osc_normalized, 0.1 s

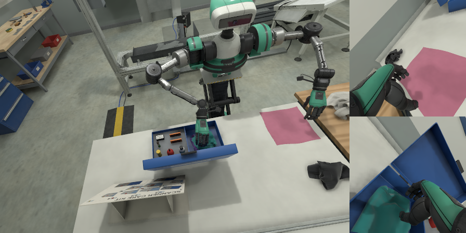R 514 -263 921, 25 -22 -94, 96 -1 26, 46, tips 15 16 124, 21 77 125, 4 77 125, -13 78 122, -28 80 109. L 463 360 953, 1 -1 -100, -91 41 -1, 72, tips 15 -3 125, 21 -90 126, 4 -90 125, -12 -91 122, -27 -89 109. Base. Camera 974 -364 1781, -62 -4 -78, 12 98 -14

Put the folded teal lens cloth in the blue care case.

[0.003, -0.002, -0.024, 0.000, 0.000, 0.000, 0.04, 0.000, 0.000, 0.000, 0.000, 0.000, 0.000, 0.000, 0.000, 0.000, 0.000, 0.000, 0.000, 0.000, 0.000, 0.000, 0.000, 0.000, 0.000, 0.000, 0.000, 0.000, -0.52, 0.000, 0.000, 0.000, 0.000, 0.000, 0.000, 0.000, 0.000, 0.000, 0.000, 0.000, 0.000, 0.000, 0.000, 0.000, 0.000, 0.000, 0.000]
